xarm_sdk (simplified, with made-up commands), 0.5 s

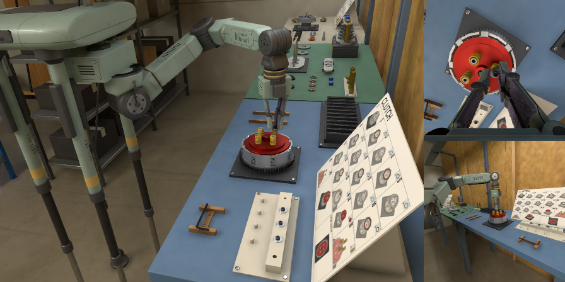R 707 18 135, 0 0 -100, 88 47 0, 15. Base. Camera 834 -919 605, -29 82 -49, 95 29 -8
arm.set_servo_cartesian([707.5, 17.5, 135.1, 179.9, -0.1, 118.2])
arm.set_gripper_position(106)
base.move(0.0, 0.0, 0.0)

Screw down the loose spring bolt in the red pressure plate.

arm.set_servo_cartesian([708.0, 19.3, 135.5, 179.8, 0.0, 62.0])
arm.set_gripper_position(34)
base.move(-0.1, 0.0, 0.0)
